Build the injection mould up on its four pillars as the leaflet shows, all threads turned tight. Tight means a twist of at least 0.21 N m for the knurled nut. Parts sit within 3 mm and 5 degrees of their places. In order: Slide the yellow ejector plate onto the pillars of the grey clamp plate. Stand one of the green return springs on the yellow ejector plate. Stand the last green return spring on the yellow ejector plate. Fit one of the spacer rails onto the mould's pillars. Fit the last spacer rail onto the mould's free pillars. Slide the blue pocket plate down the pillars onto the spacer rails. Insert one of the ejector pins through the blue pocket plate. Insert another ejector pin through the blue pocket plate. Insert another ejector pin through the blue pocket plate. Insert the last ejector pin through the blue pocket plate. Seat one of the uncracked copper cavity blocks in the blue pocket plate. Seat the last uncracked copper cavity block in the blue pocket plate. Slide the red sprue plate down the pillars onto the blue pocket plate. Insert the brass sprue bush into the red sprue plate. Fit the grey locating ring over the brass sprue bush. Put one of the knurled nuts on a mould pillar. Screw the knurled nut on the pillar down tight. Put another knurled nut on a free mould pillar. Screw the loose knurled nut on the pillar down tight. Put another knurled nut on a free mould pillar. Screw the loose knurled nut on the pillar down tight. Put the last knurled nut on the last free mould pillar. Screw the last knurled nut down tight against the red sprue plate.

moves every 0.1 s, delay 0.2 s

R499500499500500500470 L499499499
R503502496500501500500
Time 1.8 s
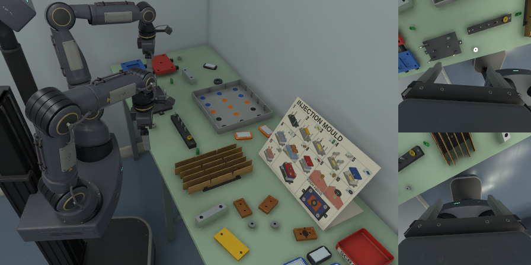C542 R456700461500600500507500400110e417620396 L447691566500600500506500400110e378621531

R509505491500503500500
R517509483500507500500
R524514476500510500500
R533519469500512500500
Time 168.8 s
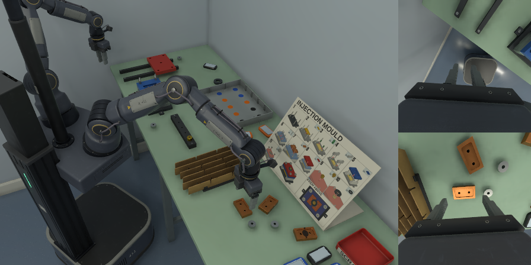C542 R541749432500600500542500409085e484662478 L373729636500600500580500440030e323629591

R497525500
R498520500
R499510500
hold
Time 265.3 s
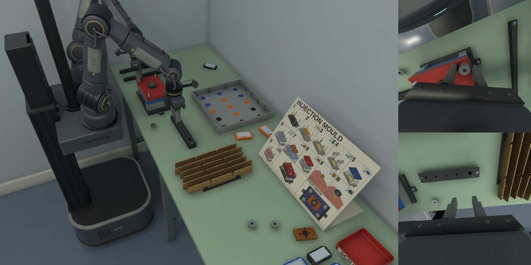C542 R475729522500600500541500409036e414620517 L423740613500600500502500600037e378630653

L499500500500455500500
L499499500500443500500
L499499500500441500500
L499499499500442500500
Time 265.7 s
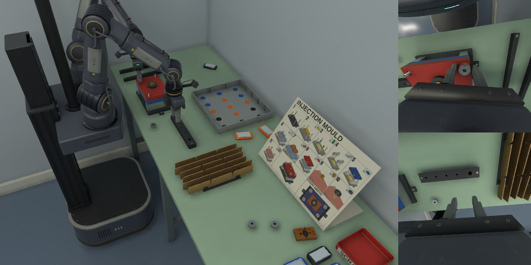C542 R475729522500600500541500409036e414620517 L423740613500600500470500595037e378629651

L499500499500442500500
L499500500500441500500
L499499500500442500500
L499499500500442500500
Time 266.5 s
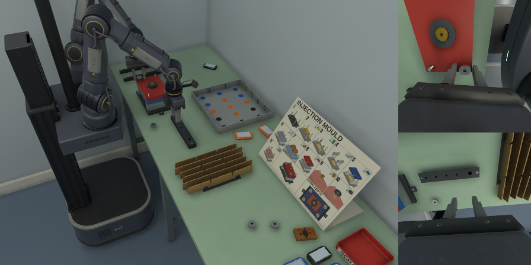C542 R475729522500600500541500409036e414620517 L423740613500600500409500458037e376624641

L499499500500441500500
L499499500500442500500
L499500500500442500500
L499500500500441500500e499496482
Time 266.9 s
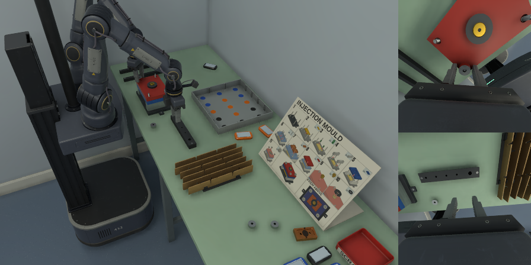C542 R475729522500600500541500409036e414620517 L422740613500600500471500404037e375623636

L499499500500442500500
L499499500500442500500
L499500500500442500500
L499500500500442500500
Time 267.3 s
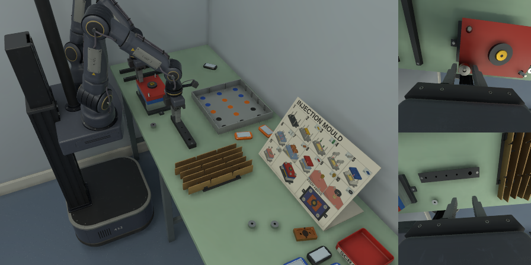C542 R475729522500600500541500409036e414620517 L423740613500600500553500415037e375621629

L499499500500442500500
L499499500500442500500
L499500500500441500500
L499500500500441500500
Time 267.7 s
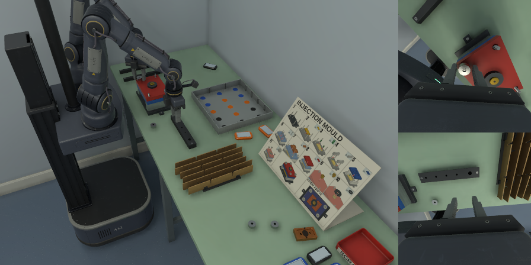C542 R475729522500600500541500409036e414620517 L422740613500600500598500482037e374620622

L499499500500447500463
L499499500500466500500
hold
L499500500500498499500
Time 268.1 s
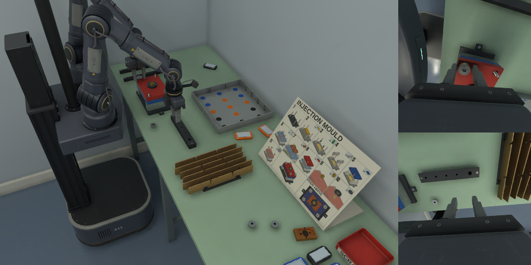C542 R475729522500600500541500409036e414620517 L423740613500600500579500561037e374620614

hold
hold
L499500500500504500500
L499500500500524500500
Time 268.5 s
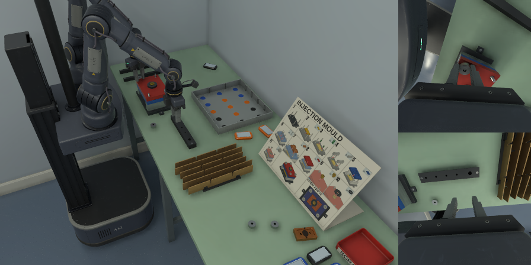C542 R475729522500600500541500409036e415620517 L423740613500600500572500570025e373620612

L499500500500545500500
L499500500500556500500
L499500501500558500500
L499500501500559500500
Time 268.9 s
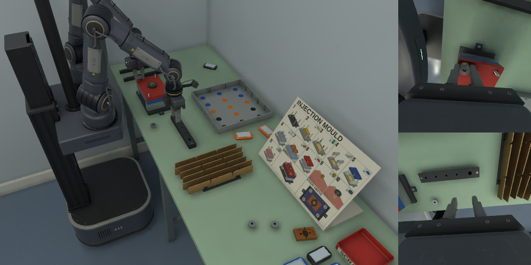C542 R475729522500600500541500409036e415620517 L422740613500600500590500543025e374620616

L499500501500559500500
L500500501500558500500
L500500501500559500500
L500500501500559499500
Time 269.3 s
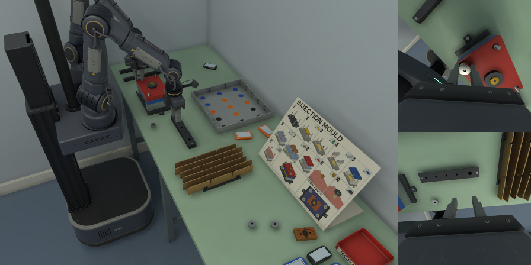C542 R475729522500600500541500409036e415620517 L422740613500600500593500462025e374620624

L500500500500559499500
L500500500500559500500
L500500500500558500500
L500500500500558500500
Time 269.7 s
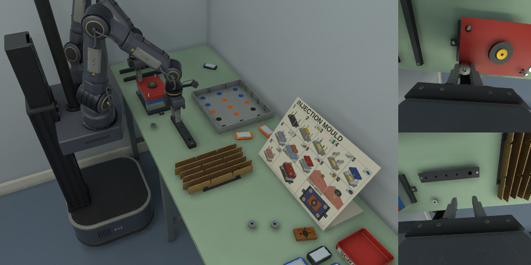C542 R475729522500600500541500409036e415620517 L422740613500600500532500405025e375621631

L500500500500559500500
L500500500500559500500
L500500499499559500500
L500500499499560500500
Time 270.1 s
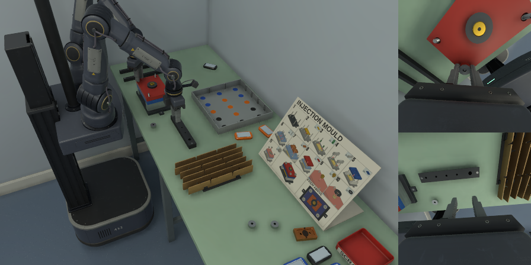C542 R475729522500600500541500409036e415620517 L422740613500600501451500413025e376623637

L500500499500558500500
L500500499500559500500
L500500499500559500500
L499500499500557500500
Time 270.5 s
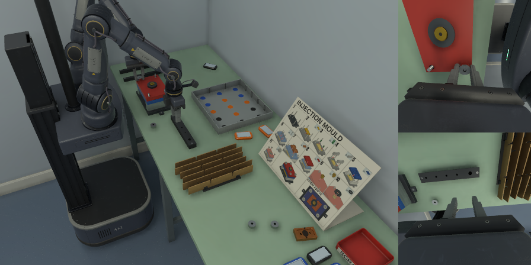C542 R475729522500600500541500409036e415620517 L422740613500600500402500479025e376625642

L499500499500559500500
L499500499500559500500
L499500499500559500500
L499500499500558500500
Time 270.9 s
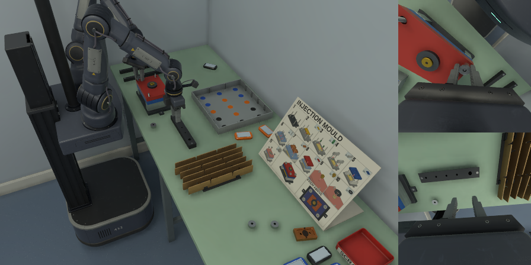C542 R475729522500600500541500409036e414620517 L423740613500600500420500559025e377627648

L499500499500555500500
L499500500500536500500
hold
hold
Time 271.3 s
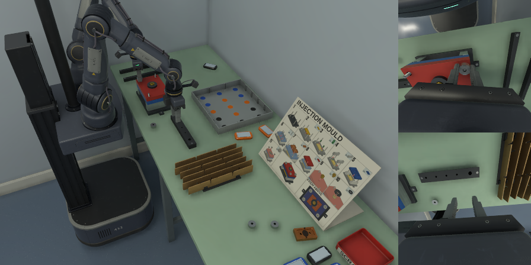C542 R475729522500600500541500409036e414620517 L423740613500600500490500600025e379630653

hold
L498500500500500500512
hold
hold
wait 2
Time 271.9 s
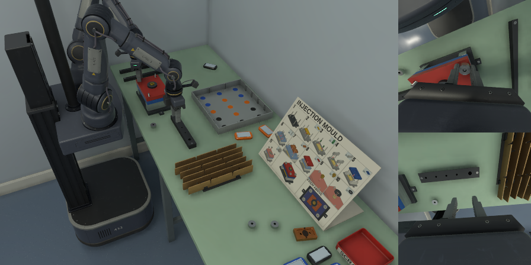C542 R475729522500600500541500409036e414620517 L423740613500600500502500600025e379630654

L500499500
L500499500500487500500
L499499500500465500500
L499499500500448500500e497492485
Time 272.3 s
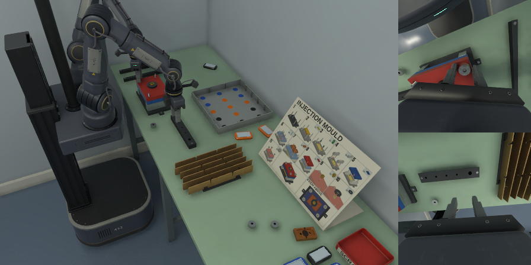C542 R475729522500600500541500409036e414620517 L423740613500600500500500600037e379630654

L499500499500442500500
L500500499500441500500
L499499500500442500500
L499499500500441500500
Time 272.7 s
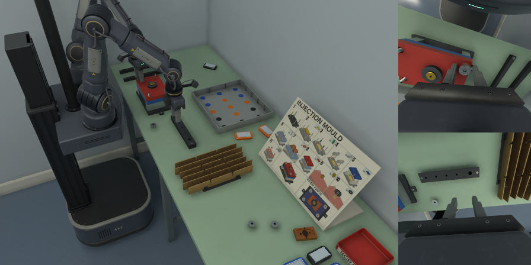C542 R475729522500600500541500409036e414620517 L423740613500600500433500574037e378628649

L499499500500441500500
L499500500500442500500
L499500500500441500500
L499500500500441500500
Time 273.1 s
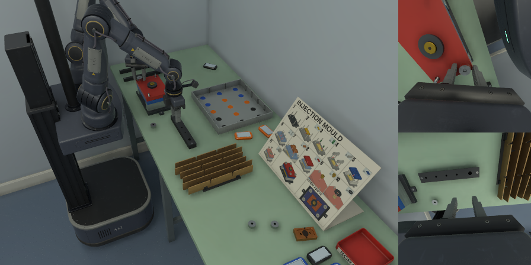C542 R475729522500600500541500409036e414620517 L423740613500600500400500500037e377626644

L499499500500442500500
L499499500500443500500
L499499500500441500500
L499500500500441500500
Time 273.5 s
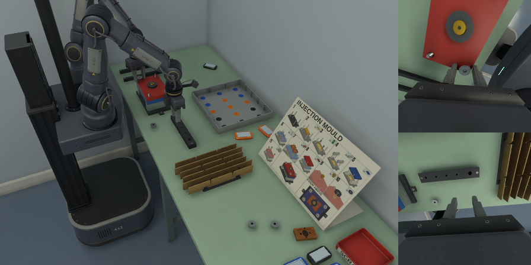C542 R475729522500600500541500409036e414620517 L423740613500600500434500425037e376624639

L499500500500442500500
L499500500500441500500
L499499500500441500500
L499499500500441500500
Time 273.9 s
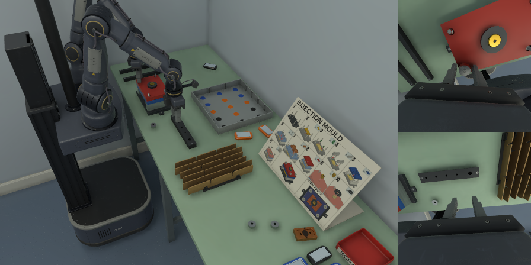C542 R475729522500600500541500409036e414620517 L423740613500600500512500401037e375622633

L499499500500442500500
L499500500500442500500
L499500500500441500500
L499500500500441500500
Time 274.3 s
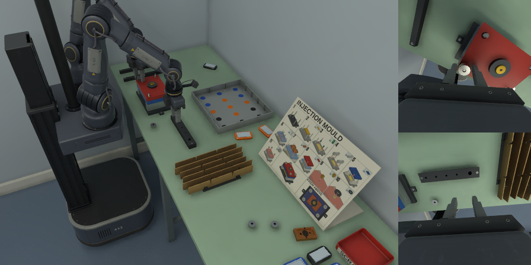C542 R475729522500600500541500409036e414620517 L423740613500600500582500443037e375621627

L499499500500442500500e498498477
L499499500500441500500
L499500499500442500500
L499500500500454500463
